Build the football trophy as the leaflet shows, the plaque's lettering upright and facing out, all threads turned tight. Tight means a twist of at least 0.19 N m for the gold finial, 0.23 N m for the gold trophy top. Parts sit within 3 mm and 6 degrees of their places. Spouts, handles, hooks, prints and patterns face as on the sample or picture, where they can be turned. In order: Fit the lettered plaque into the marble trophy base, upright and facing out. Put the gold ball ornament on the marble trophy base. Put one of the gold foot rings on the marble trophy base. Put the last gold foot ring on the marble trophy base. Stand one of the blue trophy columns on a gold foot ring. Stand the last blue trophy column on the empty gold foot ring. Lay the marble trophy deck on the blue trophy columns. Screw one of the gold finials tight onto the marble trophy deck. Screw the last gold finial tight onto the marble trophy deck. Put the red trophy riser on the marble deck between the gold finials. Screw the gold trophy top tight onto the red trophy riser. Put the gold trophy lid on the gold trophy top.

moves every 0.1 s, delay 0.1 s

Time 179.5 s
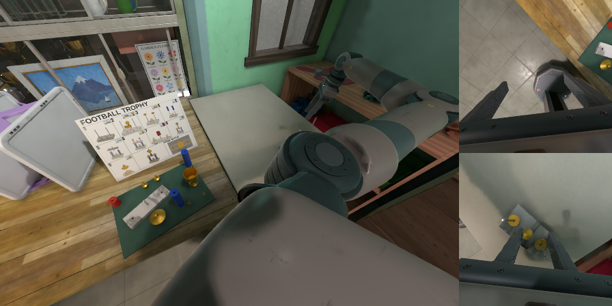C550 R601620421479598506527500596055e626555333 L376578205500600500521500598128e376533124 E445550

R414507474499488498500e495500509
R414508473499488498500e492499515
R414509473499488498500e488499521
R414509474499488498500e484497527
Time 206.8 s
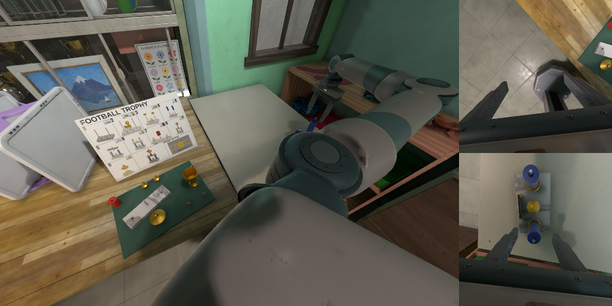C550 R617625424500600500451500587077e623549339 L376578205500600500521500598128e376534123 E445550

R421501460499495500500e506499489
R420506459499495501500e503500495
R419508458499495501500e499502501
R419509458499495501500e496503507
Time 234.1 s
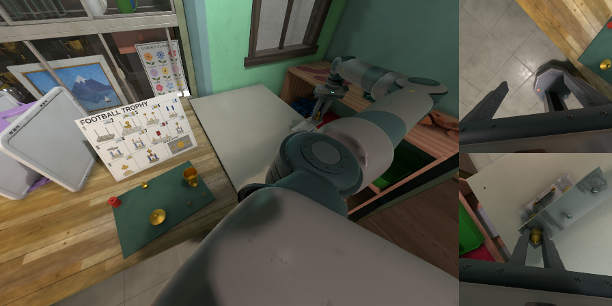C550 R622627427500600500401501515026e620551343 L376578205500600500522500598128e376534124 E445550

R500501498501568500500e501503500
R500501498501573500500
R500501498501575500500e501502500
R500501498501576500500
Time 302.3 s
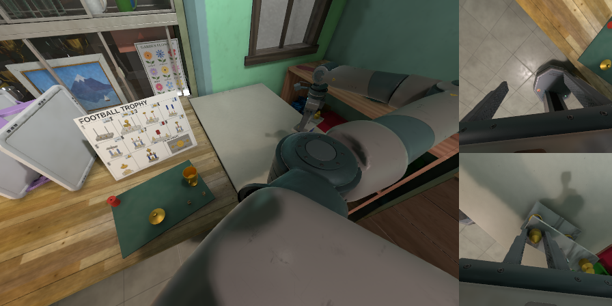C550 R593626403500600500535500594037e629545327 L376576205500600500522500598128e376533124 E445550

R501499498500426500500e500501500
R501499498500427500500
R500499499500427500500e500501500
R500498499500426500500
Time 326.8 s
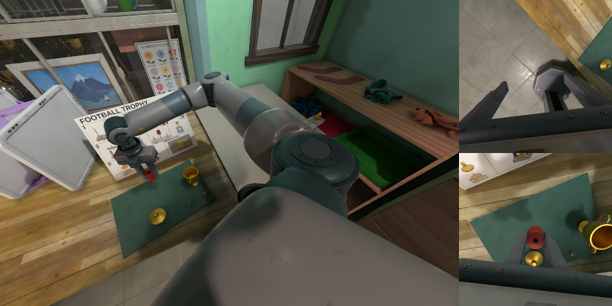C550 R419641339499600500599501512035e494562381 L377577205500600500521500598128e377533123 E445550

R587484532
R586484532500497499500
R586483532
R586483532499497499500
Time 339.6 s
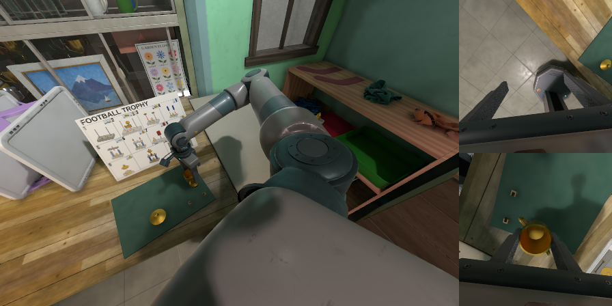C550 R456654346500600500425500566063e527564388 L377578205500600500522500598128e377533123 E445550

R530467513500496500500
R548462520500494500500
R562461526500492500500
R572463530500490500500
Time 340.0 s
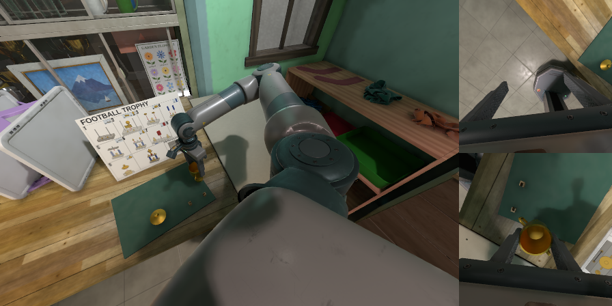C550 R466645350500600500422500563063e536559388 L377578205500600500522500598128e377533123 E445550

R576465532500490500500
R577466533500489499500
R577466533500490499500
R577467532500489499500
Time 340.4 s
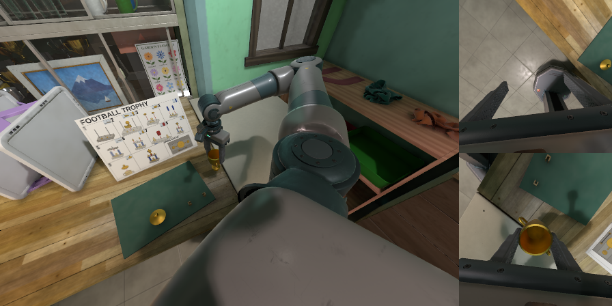C550 R488634360500600500416500554063e565552384 L377578205500600500521500598128e377533123 E445550

R578467532500490499500
R578466532500489500500e580494448 Le499500502
R578466532500489500500e573498445
R577467532500489500500e565501445
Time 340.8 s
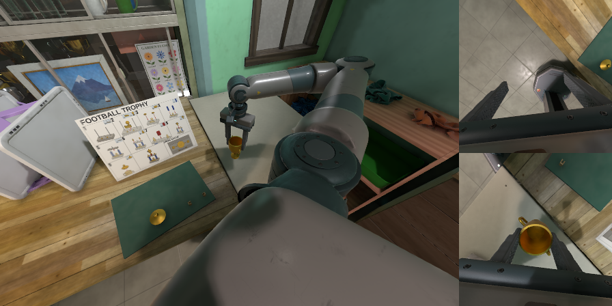C550 R511624371500600500410500544063e593548370 L377578205500600500521500598128e377533123 E445550

R577467532500490499500e557503446
R577467532501490499500e547504449
R577466532501489499500e540505452
R578466532501489499500
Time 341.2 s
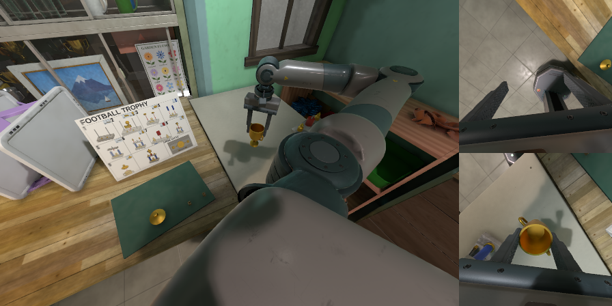C550 R534614381499600500406500534063e612548353 L377578205500600500521500598128e376533123 E445550

R578466532500489499500
R578467532500489499500e523492466
R578466533500489499500e518484470 Le500499501
R577466533501489499500e515471473
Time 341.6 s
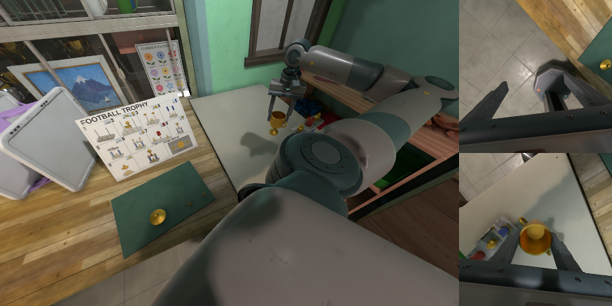C550 R558604392499600499403500523063e622549340 L377578205500600500522500598128e376534123 E445550

R577466533501490499500e511467478
R577465533501490499500e507462482
R577465534501489499500e503472490
R577470534501489499500
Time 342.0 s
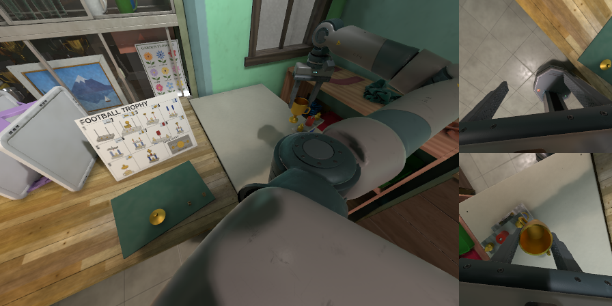C550 R581593402499600499401499512063e626540332 L376578205500600500522500598128e376533123 E445550

R573486532501490499500
R566505528501491499500
R548521520
R529529512501496498500
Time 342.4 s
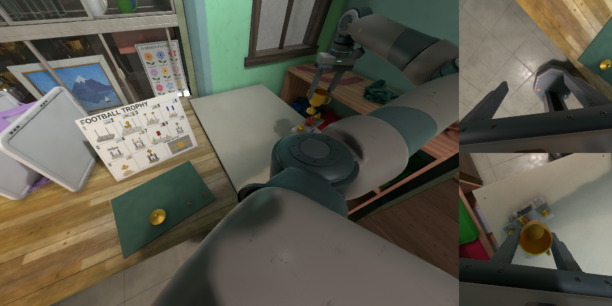C550 R603590412499600499400499501063e626536332 L376578205500600500522500598128e376533123 E445550

R513523506
R504514502
hold
hold
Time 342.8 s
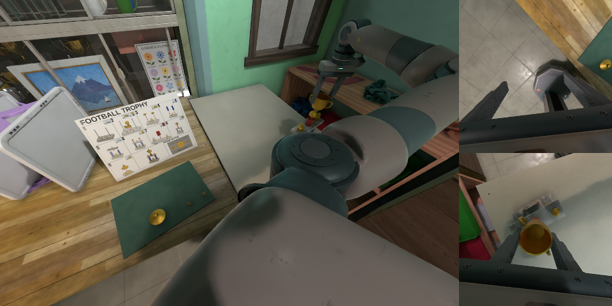C550 R608597414500600500400500499063e626537332 L376578205500600500521500598128e376533123 E445550

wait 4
R500498498
hold
R500498497
hold
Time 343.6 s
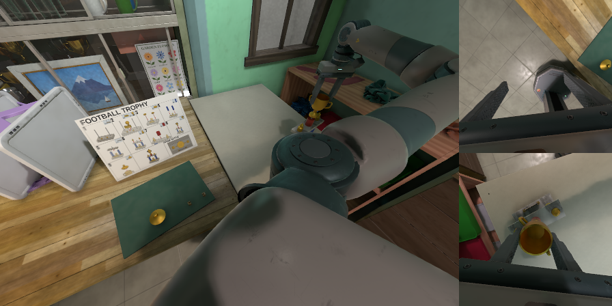C550 R608597415501600500400501499063e626537332 L376578205500600500521500598128e376533123 E445550

hold
hold
R500504499e500505501
R499508499
R499511499
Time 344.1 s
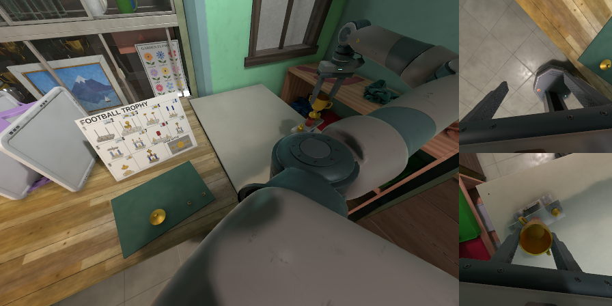C550 R608597414501600500400501499063e626537332 L376578205500600500521500598128e376533123 E445550

R500510499
R500507499
hold
hold
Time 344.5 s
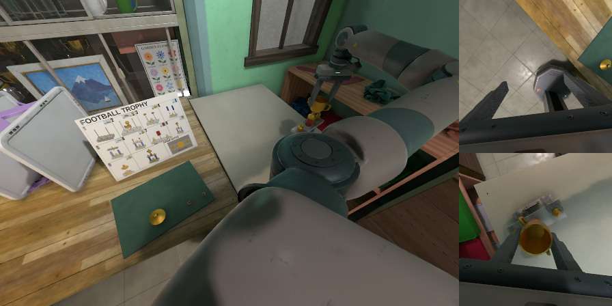C550 R607600415501600500400501499063e626538332 L376578205500600500522500598128e376533123 E445550

hold
R500501498500519501500
R500501498500538500500e500500500
R500501498500557500500
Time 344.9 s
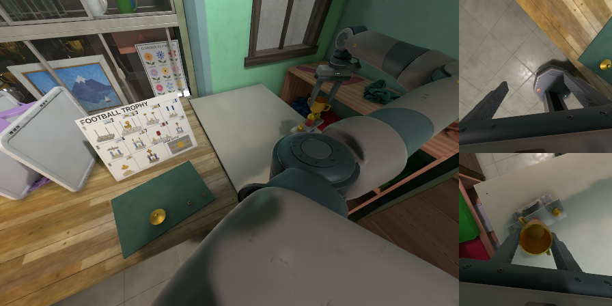C550 R607601415500600500400500502063e626538332 L376578205500600500522500598128e376533123 E445550

R500501498500567500500e500498499
R500501498500572500500
R500501498500574500500e500497499
R500501498500574500500
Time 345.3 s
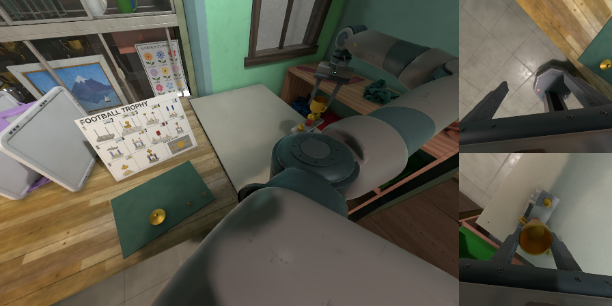C550 R607601415500600500421500561063e626537332 L376578205500600500522500598128e376533123 E445550

R500501498500574500500e500499500
R500501498500574500500
R499501498500575500500
R499501498500575500500e500496499
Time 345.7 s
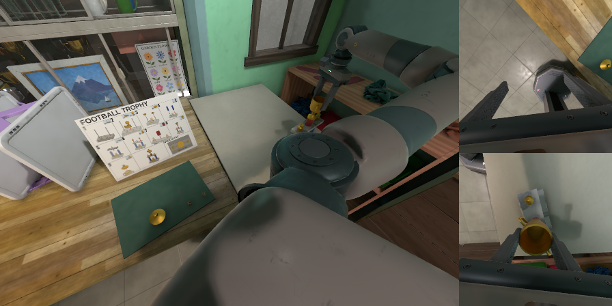C550 R608601415500600500486500599063e626536332 L376578205500600500522500598128e376533124 E445550

R499501499500575500500
R499501499500574500500e500498499
R499501499500574500500
R499501499500574500500e500497499
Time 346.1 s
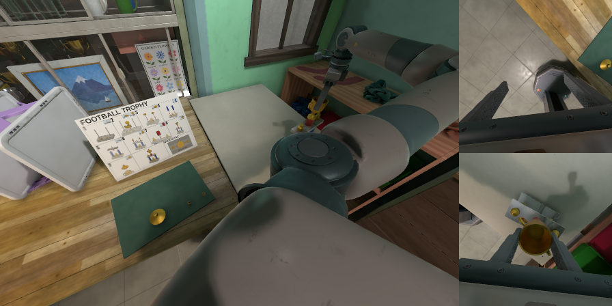C550 R608601414500600500553500585063e626535332 L376578205500600500522500598128e376533124 E445550

R499501499500575500500
R499501500500575500500
R499501500500575500500e499494500
R500500500500575500500
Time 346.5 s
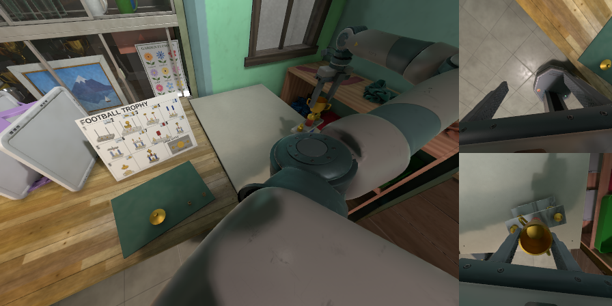C550 R607601414500600500599500513063e626533332 L376578205500600500522500598128e376533124 E445550

R500500500500575500500e499495501
R500500500500574500500
R500500500500574500500e498492502
R500500500500574500500
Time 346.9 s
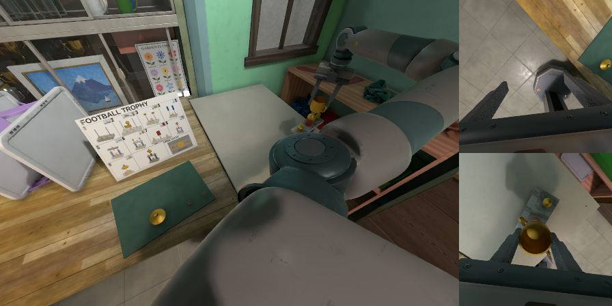C550 R607601414500600500585500447063e626531332 L376578205500600500521500598128e376533124 E445550

R501500500500575500500e498493501
R501500500500575500500
R501500500500574500500e498493501
R501500500500574500500
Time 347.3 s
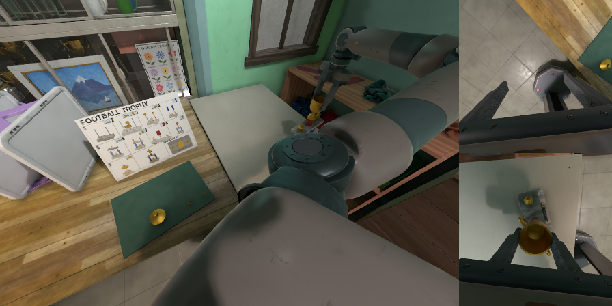C550 R607601415500600500523500403063e625528332 L376578205500600500521500598128e376533124 E445550

R501500499500573500500e497491503
R501500499500570500500
R501500499500563500500
R501500499500545500500
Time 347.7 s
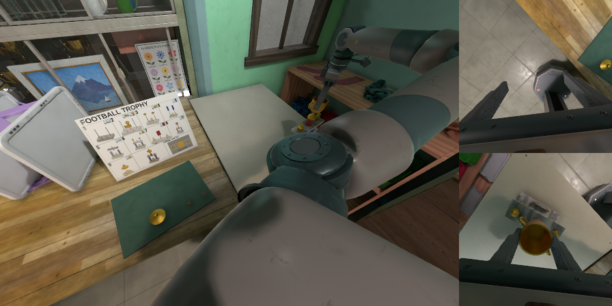C550 R607601415500600500440500420063e625525332 L376578205500600500522500598128e376533123 E445550

R501500499500526500500
hold
hold
hold
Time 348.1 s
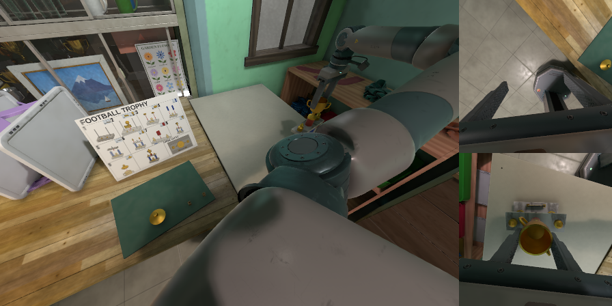C550 R607601415500600500414500449063e624523332 L376578205500600500522500598128e376533123 E445550

hold
R501500498500500500540
R501500498500500500540
R501500498500500500540
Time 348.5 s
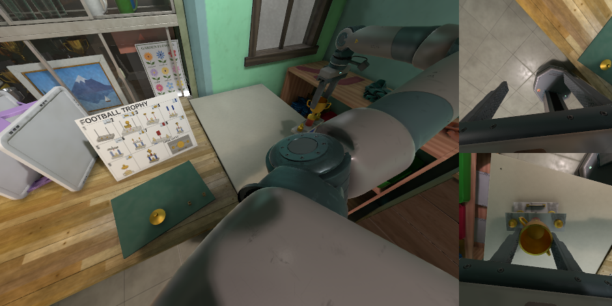C550 R607601415500600500413500450066e624523332 L376578205500600500522500598128e376533123 E445550

R500499499500500500525
Re501504500
hold
R500499499500497500500
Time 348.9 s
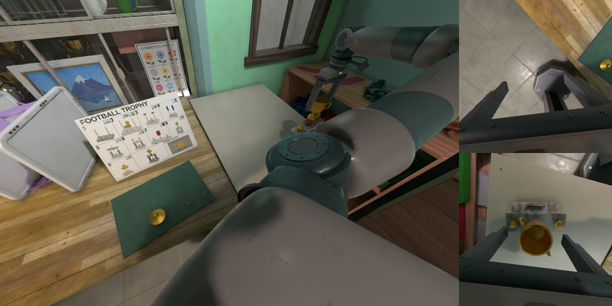C550 R607601415500600500413500450122e624523332 L376578205500600500521500598128e376533123 E445550

R501499498500481500500
R501499498500461500500
R500499498500443500500e503511499
R500498499500432500500
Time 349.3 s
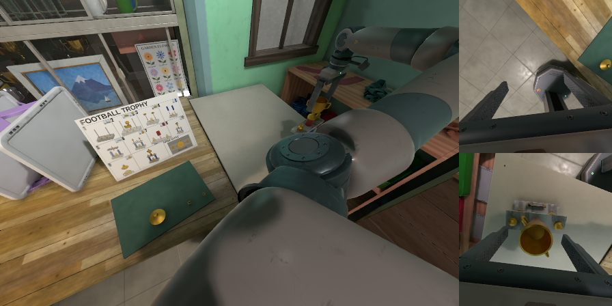C550 R607601415500600500418500443122e624524332 L376578205500600500522500598128e376533123 E445550

R500499499500427500500
R500498499500425500500e502511501
R501499498500425500500
R501499498500424500500
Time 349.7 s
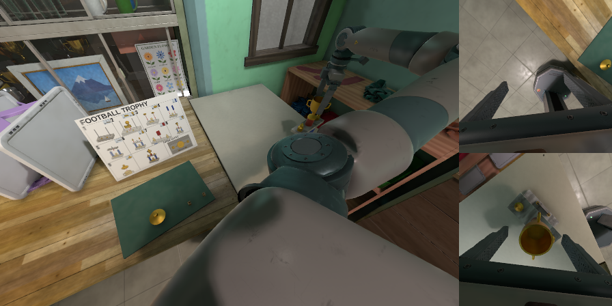C550 R607601415500600500474500403122e625527332 L376578205500600500521500598128e376533123 E445550

R501499498500424500500e502510500
R501498498500424500500
R500498498500424500500
R501499499500425500500e501509501
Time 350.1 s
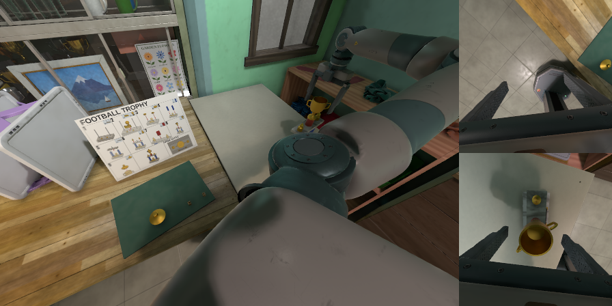C550 R607601414500600500560500420122e625530332 L376578205500600500522500598128e376533123 E445550

R500499499500425500500
R500499498500425500500
R501498498500424500500e501508501
R501498498500424500500
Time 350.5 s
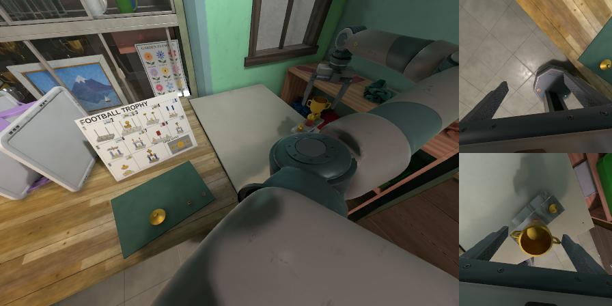C550 R607601415500600500598500478122e626532332 L376578205500600500522500598128e376533123 E445550

R501498499500424500500
R500499499500424500500e500506502
R500499499500424500500
R500499498500424500500e501508500
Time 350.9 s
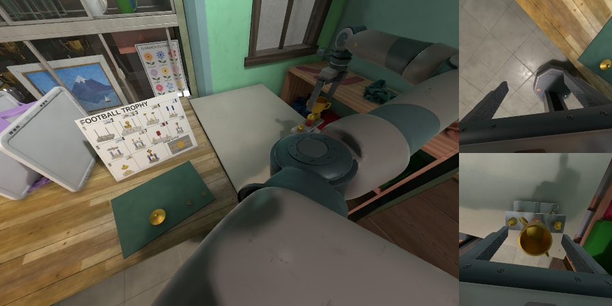C550 R607601414500600500583500555122e626534332 L376578205500600500522500598128e376533123 E445550

R501499498500424500500
R501499498500425500500e501508500
R501498498500429500500
R500498499500436500500
